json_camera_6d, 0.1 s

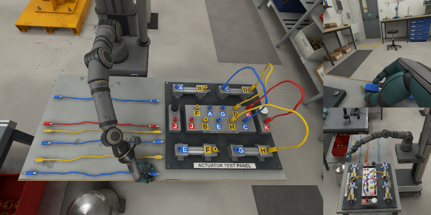R -36 262 595, 75 33 57, -6 89 -44, 12, tips 13 22 104, 13 57 105, 5 37 62. Base. Camera 1482, 5 -44 -89
{"arm": {"position": [-0.036, 0.262, 0.595], "rotation": [0.653, -0.303, -0.694, -0.057, 0.894, -0.444], "gripper": 0.012, "thumb": [0.013, 0.022, 0.104], "index": [0.013, 0.057, 0.105], "middle": [0.005, 0.037, 0.062]}, "base": [0.000, 0.000, 0.000]}

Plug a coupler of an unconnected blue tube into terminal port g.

{"arm": {"position": [-0.036, 0.262, 0.596], "rotation": [0.653, -0.303, -0.694, -0.058, 0.894, -0.444], "gripper": 0.009, "thumb": [0.013, 0.025, 0.104], "index": [0.013, 0.054, 0.105], "middle": [0.005, 0.037, 0.062]}, "base": [0.000, 0.000, 0.000]}
